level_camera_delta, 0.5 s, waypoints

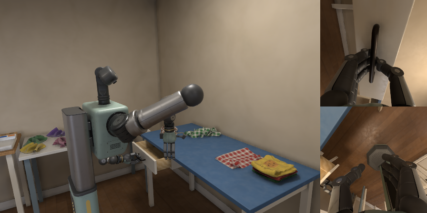R 36 537 1158, 0 100 0, -16 0 -99, 41, tips 0 -30 145, 23 28 147, 0 29 147, -23 29 147. L -225 812 1719, 88 17 45, 15 -99 8, 0, tips 0 5 144, 23 -3 146, 0 -6 146, -23 -4 146. Base. Camera 1559, -1 21 98, 100 5 0

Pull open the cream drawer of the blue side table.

R500500500500500500499t500500500i500500500m500500500r500499500 L452502475500500500500t500479488i500511495m500511495r500511494 B500500500
